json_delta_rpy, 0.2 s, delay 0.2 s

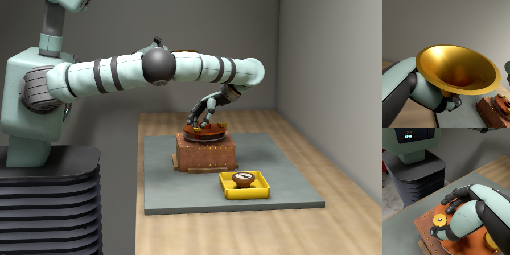R 497 -162 989, -49 -38 -78, -47 87 -14, 39, tips 13 15 105, 22 71 106, 5 63 105. L 498 304 1079, 0 -95 -31, -100 0 0, 27, tips 13 -18 104, 21 -57 105, 5 -59 105. Base. Camera 349 -1661 1363, 8 97 -25, 100 -9 -1

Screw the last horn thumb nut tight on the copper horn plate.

{"right": {"position": {"x": 0.0, "y": 0.1, "z": 0.8}, "grip": 0.41}, "left": {"grip": 0.15}}
